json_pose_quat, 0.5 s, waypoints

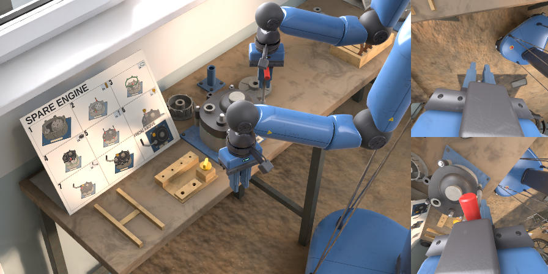R 452 -32 202, 0 0 -100, -97 -25 0, 10. L 440 355 187, 0 0 -100, -74 -67 0, 19. Base. Camera 245 1430 1402, 18 -70 -70, -97 -25 0
{"right": {"position": [0.452, -0.032, 0.202], "rotation": [0.000, 0.791, -0.612, 0.000], "gripper": 0.010}, "left": {"position": [0.440, 0.355, 0.187], "rotation": [0.001, -0.915, 0.404, 0.001], "gripper": 0.019}, "base": [0.000, 0.000, 0.000]}

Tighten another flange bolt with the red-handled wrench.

{"right": {"position": [0.450, -0.031, 0.201], "rotation": [-0.002, 0.347, -0.938, 0.000], "gripper": 0.000}, "left": {"position": [0.441, 0.355, 0.187]}}
